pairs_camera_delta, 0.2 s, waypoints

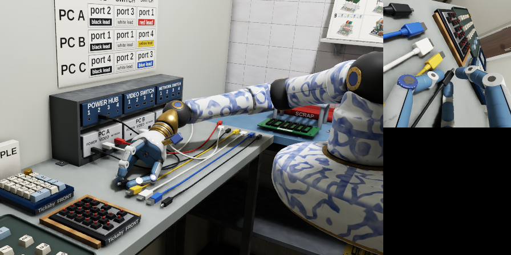R -145 116 843, -41 60 -69, -84 -54 3, 18, tips 0 -14 146, 20 12 146, -11 8 146. Base. Camera 383, 6 -95 -29

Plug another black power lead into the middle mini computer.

position x=-1 y=+1 z=+0 rotation rx=-0.3 ry=+0.0 rz=+0.4 grip=-4 thumb thumb_x=+0 thumb_y=+3 thumb_z=-1 index index_x=-2 index_y=-2 index_z=-1 middle middle_x=+3 middle_y=-4 middle_z=-2 | base forward=+0 left=+0 turn_left=+0.0
